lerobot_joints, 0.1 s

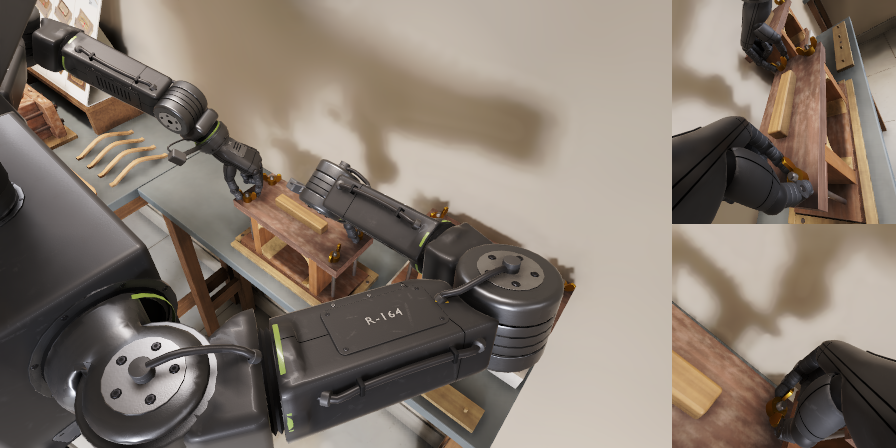R joints 89 33 -105 117 44 -74 92, 498 -58 156, 0 1 -100, 100 4 0, 9, tips 1 24 103, 14 54 106, 6 37 55, -9 35 49, -18 34 44. L joints 103 65 -122 129 68 -35 21, 421 162 156, 0 0 -100, -62 79 0, 7, tips 22 -25 105, 13 -54 105, 5 -36 59, -8 -34 52, -18 -33 47. Torso joints 756. Base. Camera 66 -385 761, 51 44 -74, 68 -73 3
{"right_j1.pos": 89.2, "right_j2.pos": 33.3, "right_j3.pos": -104.8, "right_j4.pos": 116.6, "right_j5.pos": 44.2, "right_j6.pos": -74.3, "right_j7.pos": 92.3, "right_grip.pos": 11, "right_thumb_x.pos": 1.2, "right_thumb_y.pos": 24.3, "right_thumb_z.pos": 103.0, "right_index_x.pos": 14.0, "right_index_y.pos": 53.8, "right_index_z.pos": 105.7, "right_middle_x.pos": 5.8, "right_middle_y.pos": 37.3, "right_middle_z.pos": 54.9, "right_ring_x.pos": -8.8, "right_ring_y.pos": 35.3, "right_ring_z.pos": 48.8, "right_little_x.pos": -18.0, "right_little_y.pos": 34.3, "right_little_z.pos": 44.2, "left_j1.pos": 102.8, "left_j2.pos": 65.0, "left_j3.pos": -122.2, "left_j4.pos": 129.2, "left_j5.pos": 67.7, "left_j6.pos": -35.2, "left_j7.pos": 20.7, "left_grip.pos": 9, "left_thumb_x.pos": 22.2, "left_thumb_y.pos": -25.4, "left_thumb_z.pos": 104.6, "left_index_x.pos": 12.5, "left_index_y.pos": -54.5, "left_index_z.pos": 105.3, "left_middle_x.pos": 5.4, "left_middle_y.pos": -36.4, "left_middle_z.pos": 59.0, "left_ring_x.pos": -7.9, "left_ring_y.pos": -34.5, "left_ring_z.pos": 52.4, "left_little_x.pos": -17.6, "left_little_y.pos": -33.3, "left_little_z.pos": 47.3, "t1.pos": 756.3, "forward.pos": 0.0, "left.pos": 0.0, "turn_left.pos": 0.0}

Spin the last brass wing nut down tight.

{"right_j1.pos": 89.2, "right_j2.pos": 33.2, "right_j3.pos": -104.8, "right_j4.pos": 116.6, "right_j5.pos": 44.3, "right_j6.pos": -74.7, "right_j7.pos": 92.5, "right_grip.pos": 0, "right_thumb_x.pos": 12.4, "right_thumb_y.pos": 29.5, "right_thumb_z.pos": 103.1, "right_index_x.pos": 13.2, "right_index_y.pos": 48.3, "right_index_z.pos": 104.0, "right_middle_x.pos": 5.8, "right_middle_y.pos": 37.4, "right_middle_z.pos": 55.1, "right_ring_x.pos": -8.9, "right_ring_y.pos": 35.4, "right_ring_z.pos": 49.1, "right_little_x.pos": -17.8, "right_little_y.pos": 34.1, "right_little_z.pos": 43.8, "left_j1.pos": 102.2, "left_j2.pos": 65.2, "left_j3.pos": -121.7, "left_j4.pos": 130.0, "left_j5.pos": 64.0, "left_j6.pos": -36.3, "left_j7.pos": 26.0, "left_grip.pos": 0, "left_thumb_x.pos": 12.9, "left_thumb_y.pos": -28.7, "left_thumb_z.pos": 104.2, "left_index_x.pos": 13.5, "left_index_y.pos": -51.0, "left_index_z.pos": 104.3, "left_middle_x.pos": 5.2, "left_middle_y.pos": -36.5, "left_middle_z.pos": 59.4, "left_ring_x.pos": -8.0, "left_ring_y.pos": -34.5, "left_ring_z.pos": 52.8, "left_little_x.pos": -17.4, "left_little_y.pos": -33.3, "left_little_z.pos": 47.2, "t1.pos": 756.2, "forward.pos": 0.0, "left.pos": 0.0, "turn_left.pos": 0.0}
